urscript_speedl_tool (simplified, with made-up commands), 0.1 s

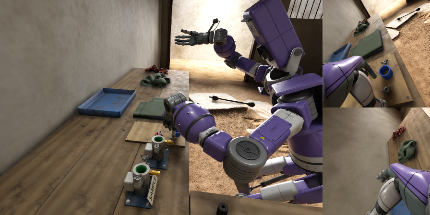R 107 67 1109, -98 -15 -12, -17 39 91, 96, tips 15 -12 123, 21 106 124, 4 106 125, -13 107 122. L 61 465 714, 0 100 0, 13 0 -99, 40, tips 15 -9 124, 15 -84 125, 6 -44 74, -10 -40 66. Base. Camera 520, 1 43 90, 100 -3 0

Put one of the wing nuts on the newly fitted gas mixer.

right: speedl(in_tool([0.000, 0.000, 0.000, 0.00, 0.00, 0.00]), a=5)
right: rq_move(0)
right: set_thumb([0.000, 0.000, 0.000])
right: set_index([0.000, 0.000, 0.000])
right: set_middle([0.000, 0.000, 0.000])
right: set_ring([0.000, 0.000, 0.000])
left: speedl(in_tool([0.000, 0.000, 0.007, 0.00, 0.00, 0.00]), a=5)
left: rq_move(152)
left: set_thumb([0.000, 0.000, 0.000])
left: set_index([0.000, 0.016, 0.000])
left: set_middle([0.000, 0.000, 0.000])
left: set_ring([0.000, 0.000, 0.000])
set_base([0.000, 0.000, 0.00])
